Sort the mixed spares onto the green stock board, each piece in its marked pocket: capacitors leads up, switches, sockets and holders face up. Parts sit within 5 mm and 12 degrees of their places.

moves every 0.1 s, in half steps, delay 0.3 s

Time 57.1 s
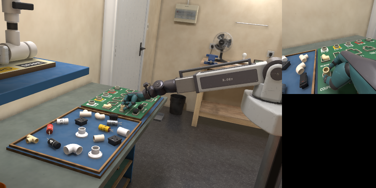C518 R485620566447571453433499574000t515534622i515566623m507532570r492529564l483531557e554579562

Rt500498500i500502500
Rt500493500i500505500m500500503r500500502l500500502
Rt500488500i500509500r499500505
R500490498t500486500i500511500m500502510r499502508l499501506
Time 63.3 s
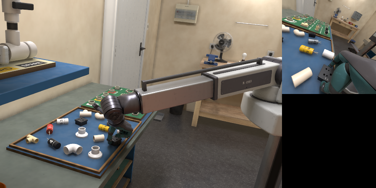C518 R483626484480597516562500579024t515516622i515573623m507536586r491531578l482532570e501573462

R498492502m500498496r500499496
R498478502t501514497i502486498m500498496r500499496l502499496
R502458510500496500500t501515497m500498496r500499496l501499496
R507440523500492500500m500499496r500499496l501499496
R513436544500484500500m500499496r500499496l501499496
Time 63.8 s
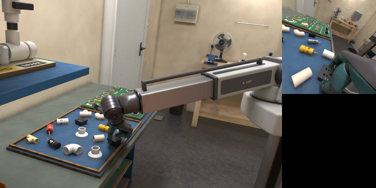C518 R483625484480597516562500579022t515517622i515572623m507535583r492531575l483531567e501572462

R519446564500476500500i501486498m500499496r500499496l501500496
R522462579500470500500m500499496r500499496
R523474585500468502500m500499496r500499496
R526486589500466502500m500499496r500500496l500501498
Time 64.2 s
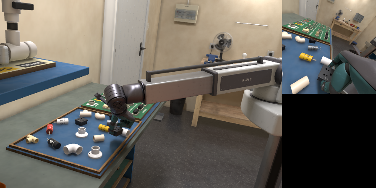C518 R484614489479597514557500582020t515517622i516572623m507533578r492529571l483530562e505563466

R526494591502466500500
R527498595502466500500m500500497r500500497
R527500596500464500500
R528502600500462502500m500501498r500500497
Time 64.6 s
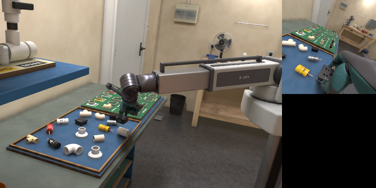C518 R489608506476597508536501593019t515517622i515572623m507532573r492528567l484531558e518557481

R529502606500460502500
R531500612500460502500
R533500614502458500500
R534500618502456500500
